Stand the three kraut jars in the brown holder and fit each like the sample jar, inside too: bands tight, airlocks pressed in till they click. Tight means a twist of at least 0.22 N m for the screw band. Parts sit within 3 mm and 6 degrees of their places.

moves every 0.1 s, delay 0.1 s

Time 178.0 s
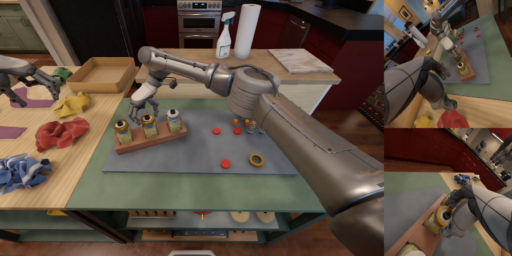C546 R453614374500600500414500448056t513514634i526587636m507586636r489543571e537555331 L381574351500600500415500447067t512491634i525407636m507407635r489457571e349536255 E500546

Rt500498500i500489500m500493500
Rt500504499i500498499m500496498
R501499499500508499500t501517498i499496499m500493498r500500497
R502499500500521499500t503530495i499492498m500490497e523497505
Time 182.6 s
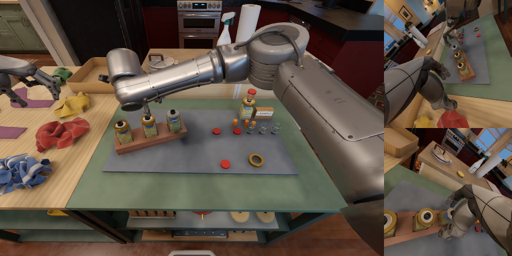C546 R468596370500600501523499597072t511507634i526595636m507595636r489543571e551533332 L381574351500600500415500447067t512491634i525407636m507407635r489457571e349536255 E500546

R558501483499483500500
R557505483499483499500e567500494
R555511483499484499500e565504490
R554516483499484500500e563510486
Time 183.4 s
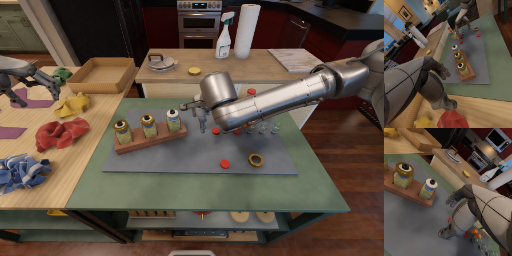C546 R512607357500600501477499597072t511507634i526595636m507595636r489543571e606538321 L381574351500600500415500447067t512491634i525407636m507407635r489457571e348536255 E500546

R552524484499485500500
R552524484499485500500
R552524485499485500500e546504458
R552524485500485500500e542500456
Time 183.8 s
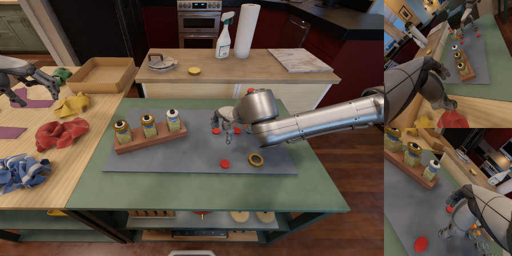C546 R533617351500600500456500590072t511507634i526595636m507595636r489543571e628543304 L380574352500600500415500447067t512491634i525407636m507407635r489457571e348536255 E500546

R552524485500485500500
R552524484499485500500
R550523485499486500500
R547522486500487501500
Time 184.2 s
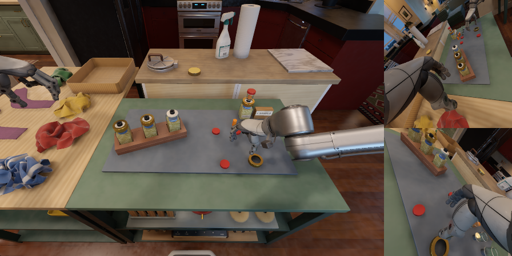C546 R552626346501600500440500580072t511507634i526595636m507595636r489543571e639542290 L380574352500600500415500447067t512491634i525407636m507407635r489457571e348536255 E500546

R538517489500489501500
R528512492500493500500
R515506495499496500500
hold
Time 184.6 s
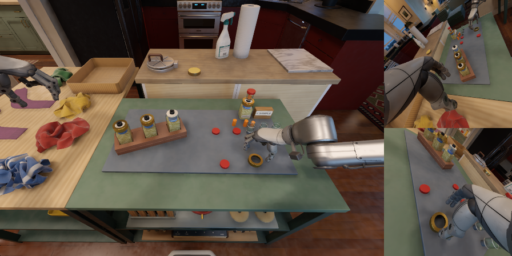C546 R567633342500600500429500570072t511507634i526595636m507595636r489543571e646540277 L380574352500600500415500447067t512491634i525407636m507407635r489457571e348536255 E500546

hold
hold
hold
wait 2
R500500500
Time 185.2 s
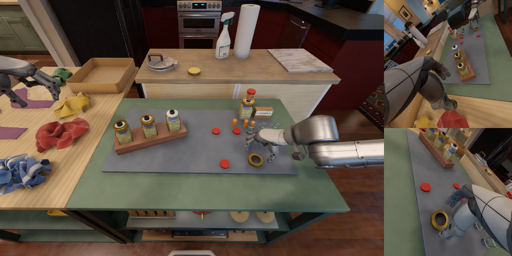C546 R567633341500600500429500570072t511507634i526595636m507595636r489543571e646539277 L380574352500600500415500447067t512491634i525407636m507407635r489457571e348536255 E500546

hold
R500500499
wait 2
R500504499
R500509499
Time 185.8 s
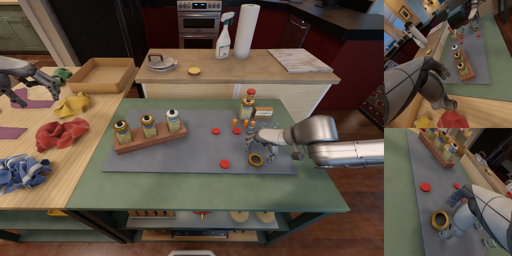C546 R567634342500600500429500570072t511507634i526595636m507595636r489543571e646540278 L380574352500600500415500447067t512491634i525407636m507407635r489457571e348536255 E500546

R501515499501500500500
R501518499i500499500m500498500
R501517499t501504500i500496500m500496500
R500513499t501505500i500494500m500495500
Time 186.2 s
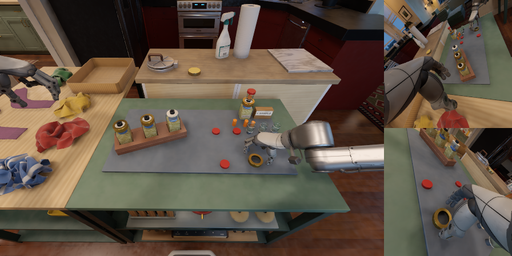C546 R567640342500600500429500570072t511507634i526595636m507594636r489543571e646546279 L380574352500600500415500447067t512491634i525407636m507407635r489457571e348536255 E500546

R500507499t501508500i500492500m500493500
Rt502509500i500491500m500491500
R500500499t502510500i500490500m500489500
Rt502510500i500489500m500489500
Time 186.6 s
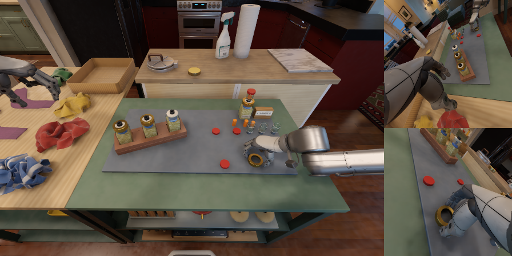C546 R567643342500600500429500570054t513515634i526585636m507585636r489543571e646548279 L380574352500600500415500447067t512491634i525407636m507407635r489457571e348536255 E500546

Rt500503499i500499499m500499499
R501500499t501511498i499497499m500497498r500501497
Rt501519497i499495499m500494497r500500497
Rt501519497i499492499m500492498r500500497
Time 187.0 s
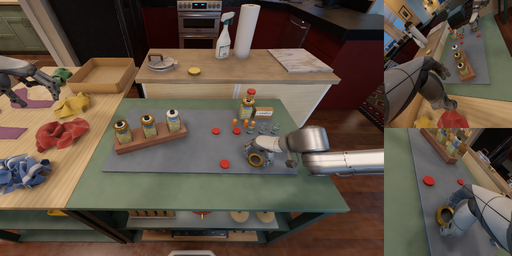C546 R567643342500600500429500570052t513516634i526584635m507584635r489544570e646548279 L380574352500600500415500447067t512491634i525407636m507407635r489457571e348536255 E500546

R500498499t501520497i499489499m500489498r500500497
R500493499t501519497r500500497
R500487499t501519497r500500497
R501479499t501520497r500501497e498481500
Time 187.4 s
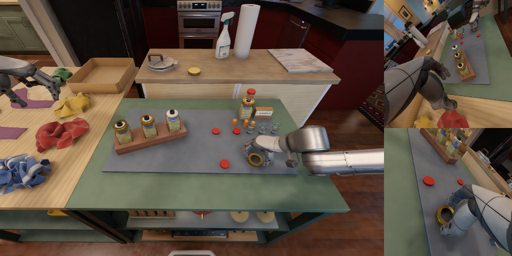C546 R567642342500600500429500570051t513517634i526583636m507584635r489543566e646546278 L380574352500600500415500447067t512491634i525407636m507407635r489457571e348536255 E500546

R501474499t501520497r500501497e498476499
R500475499t501520497r500501497
R500482499t501520497r500501497
R500491499t501520497
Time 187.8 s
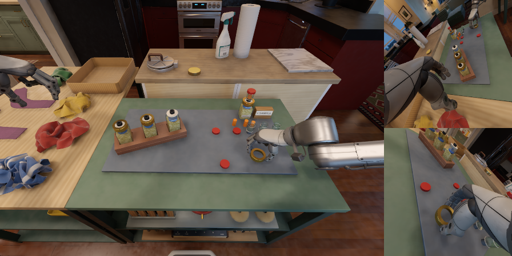C546 R567632342500600501429499570051t513516634i526583636m507583636r489545562e646537277 L380574352500600500415500447067t512491634i525407636m507407635r489457571e348536255 E500546

Rt501520497r500501499
R500499499t501520497r500501499
Rt501520497
R500499500t501520497
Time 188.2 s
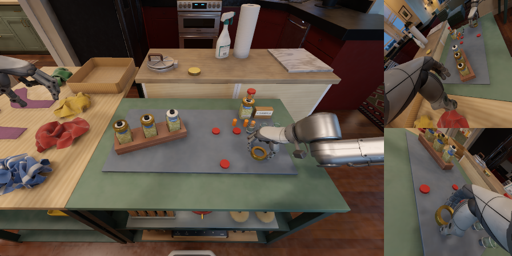C546 R566630342500600500429500570051t513516634i526583636m507583636r489546560e646537277 L380574352500600500415500447067t512491634i525407636m507407635r489457571e348536255 E500546

R494497504500498500500t501520497
R486494510500496500500t501520497
R475491519500493500500t502520497
R465487526500490500500t502520497
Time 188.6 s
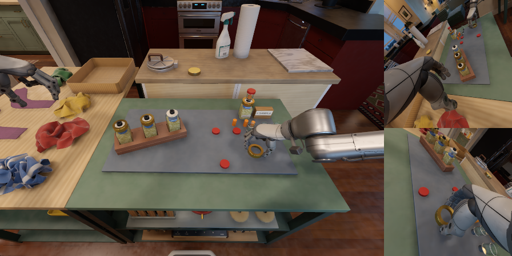C546 R561629346500600500425500566051t513516634i526583636m507583636r489546560e642535284 L380574352500600500415500447067t512491634i525407636m507407635r489457571e348536255 E500546

R458484530500487500500t502520497
R455483531501486500500t502520497
R454482530501486499500t502520497e447464548
R454482528500486499500t502520497e439459545
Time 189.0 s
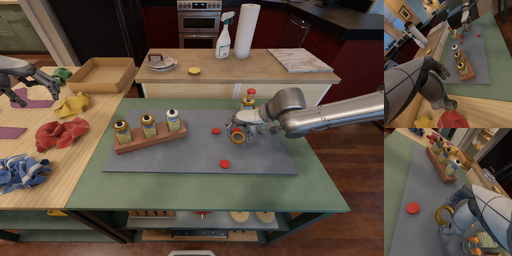C546 R542623359500600500413500550051t513516634i526583636m507583636r489546560e624524303 L380574352500600500415500447067t512491634i525407636m507407635r489457571e348536255 E500546

R456481527501487500500t502520497e444470536
R457483524501487500500t502520497e460496528
R457483522500486500500t502520497
R455482520500485500500t502520497
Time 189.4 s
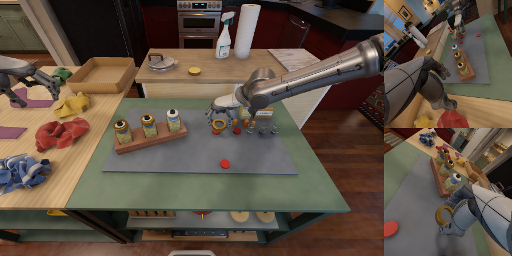C546 R524615370500600500405500532051t513516634i526583636m507583636r489546560e607520316 L381574351500600500415500447067t512491634i525407636m507407635r489457571e348536255 E500546

R452480520500484500500t502520497
R450479519500483500500t502520497e461523525
R448479516500483501500t502520497e455520524
R448480514501483501500t502520497e450518522
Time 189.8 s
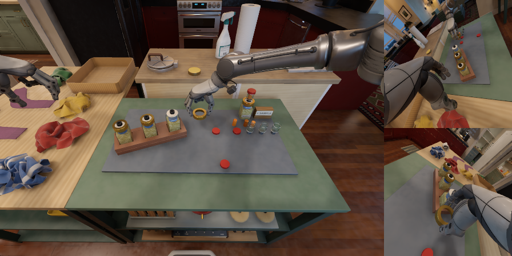C546 R502607378500600500400500507051t513516634i526583636m507583636r489546560e592529326 L380574351500600500415500447067t512491634i525407636m507407635r489457571e348536255 E500546

R450487511501482500500t502520497e446522520
R451494508501482500500t502520497e444524516
R460501504500486500500t502520497i498490498e450521511
R473504501500490500500t502520497e462517507
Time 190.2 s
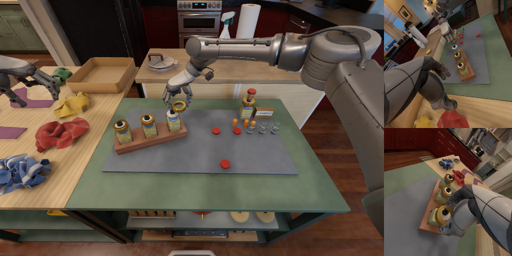C546 R482604382500600500401500483051t513516634i526583636m507583636r489546560e571537332 L381574351500600500415500447067t512491634i525407636m507407635r489457571e348536254 E500546

R487503500501495501500t502520497e479510504
R496501499501498501500t502520497
Rt502520497
Rt502520497
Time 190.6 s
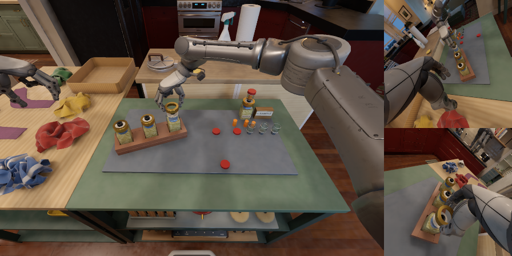C546 R478606383500600500403500478051t513516634i526583635m507583636r489546560e566540333 L381574351500600500415500447067t512491634i525407636m507407635r489457571e348536255 E500546

Rt502520497
Rt502520497
R501498499t502520497
Rt502520497
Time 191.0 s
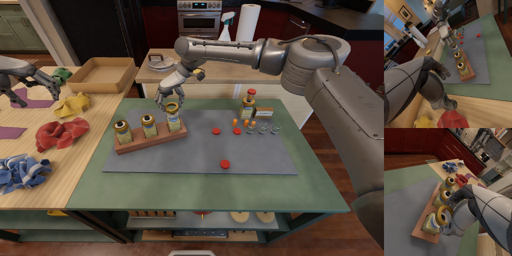C546 R478606383500600500403500478051t513516634i526583635m507583636r489546560e566540333 L381575351500600500415500447067t512491634i525407636m507407635r489457571e348536254 E500546

R502498499t502520497
Rt502520497
Rt502520497
Rt502520497
Rt502520497
Rt502520497e498510501
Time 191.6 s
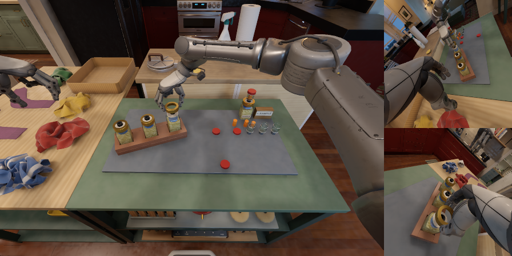C546 R479606383500600500402500478051t513516634i526583635m507583636r489546560e566539333 L381575351500600500415500447067t512491634i525407636m507407635r489457571e348536254 E500546

Rt502520497e499517502
Rt502520497e499518502
Rt502520497
Rt502520497
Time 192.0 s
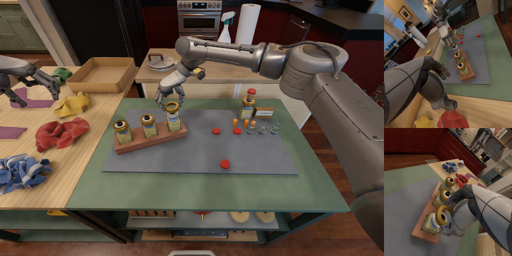C546 R479605383500600500402500478051t513516634i526583635m507583636r489546560e567544333 L381574351500600500415500447067t512491634i525407636m507407635r489457571e348536254 E500546

Rt502520497
Rt502520497
Rt502520497
R501500498t502520497
R502504498500500500500t502520497
R502509499t502520497
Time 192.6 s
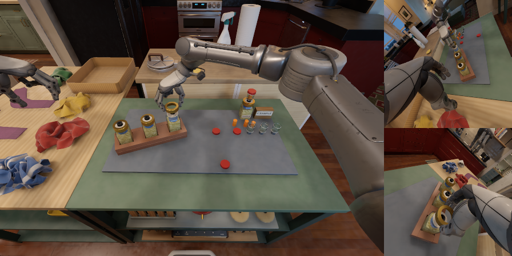C546 R479606383500600500402500478051t513516634i526583635m507583636r489546560e567545333 L381574351500600500415500447067t512491634i525407636m507407635r489457571e348536254 E500546

R502512499t502520497
R501512498t502520497
R501511498t502520497
R501509499500500500500t502520497
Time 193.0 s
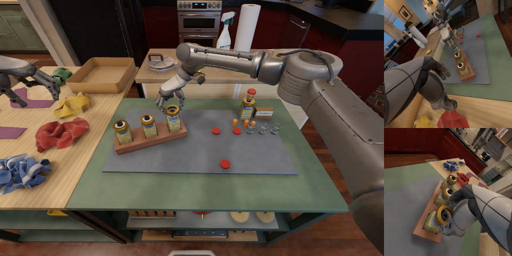C546 R479611383500600500403500478051t513516634i526583635m507583636r489546560e567548333 L381574351500600500415500447067t512491634i525407636m507407635r489457571e348536254 E500546

Rt501520497
Rt501520497
Rt501520497
Rt501520497
R502499498500504500500t501520497
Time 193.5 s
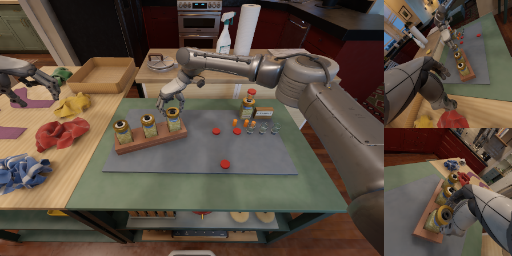C546 R479613383500600500403500478051t513516634i526583635m507584636r489546560e567549333 L381575351500600500415500447067t512491634i525407636m507407635r489457571e348536254 E500546

R502499498500515500500t501520497
R502500498500527500500t501520497m500490497e517482498
R502500499500535500500t501520497
R501500499501539500500t501520497e505455495
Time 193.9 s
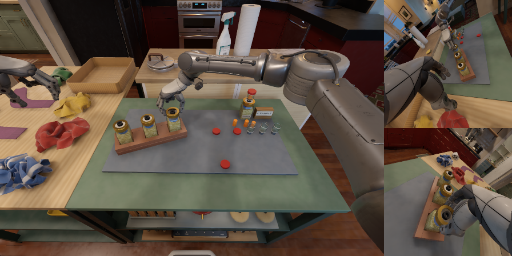C546 R479613383500600500400500504051t513517634i526583635m507584635r489546560e573541332 L381574351500600500415500447067t512491634i525407636m507407635r489457571e348536255 E500546

R501499499501537500500t501519497e492448494
R501499498500532500500t501519497e484453493
R502500498500528500500t501519497
R502500497500530500500t501519497
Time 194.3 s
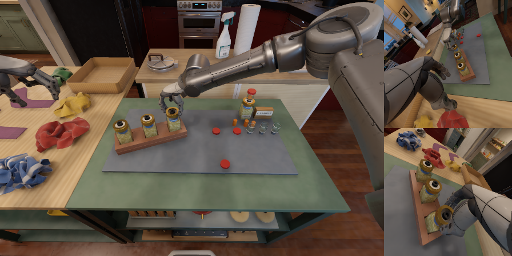C546 R479613383501600499415501552051t513517634i526583635m507584635r489546560e570524330 L381574351500600500415500447067t512491634i525407636m507407635r489457571e349536255 E500546

R502500497500538501500t501519497
R501500498501546501500t501519497e492518505
R500500499501549500500t501519497
R500500498500550499500t501519497e464505504
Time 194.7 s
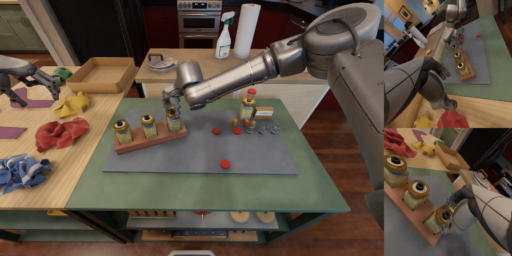C546 R479613383499600500456500590051t513517634i526583635m507584635r489546560e568529331 L381574351500600500415500447067t512491634i525407636m507407635r489457571e348536255 E500546

R500500498500550499500t501519497
R500499499500550499500t501519497e453502500
R501499499500549499500t501519497
R501499498500549498500t501519497
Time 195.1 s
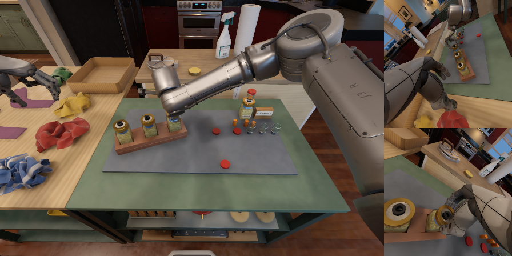C546 R479613383499600500518501598051t513516634i526583635m507584635r489546560e556530332 L381574351500600500415500447067t512491634i525407636m507407635r489457571e349536255 E500546

R501499498500550498500t501520497e447513494
R500499498500548499500t501520497
R500499498500541499500t501519497
R501499498500532499500t501513499i499494500m500494499
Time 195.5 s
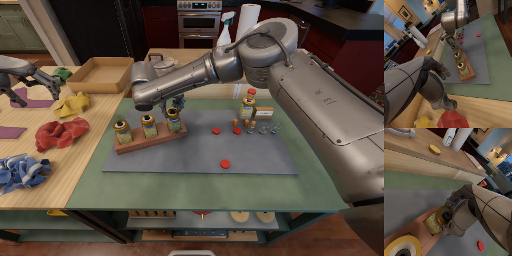C546 R479613383499600500577501564051t513516634i526583635m507583635r489546560e537534330 L381574351500600500415500447067t512491634i525407636m507407635r489457571e349536255 E500546

R501498498500518499500t500503500i500499500m500498500
Rt500499500i500501500m500501500
R501498498
Ri500501500m500501500
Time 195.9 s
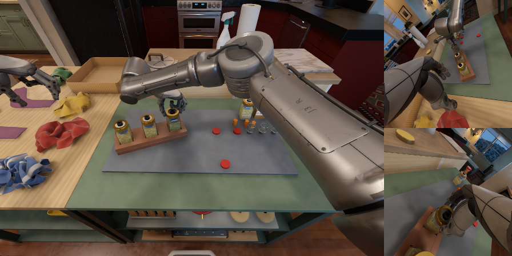C546 R479613383500600500592500538053t513515634i526584635m506585635r489546560e530538329 L381574351500600500415500447067t512491634i525407636m507407635r489457571e349536255 E500546

Rt500499500
Rt499497500i500504500m500504500
Rt499493500i499508500m500508500r500498504
Rt499495500m500507500r500497507
Rm500503500r500498508
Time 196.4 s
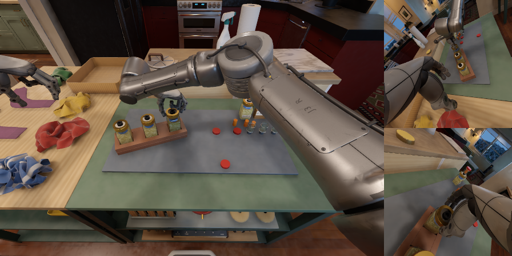C546 R479613383500600500592500538065t512510634i526591636m506591635r489545562e529538329 L381574351500600500415500447067t512491634i525407636m507407635r489457571e349536255 E500546

R502499499500492500500i500501500r500499506
R502498499500479500500r500500504e514491504
R503498499500466500500
R503498499500456501500t500501500r500500502
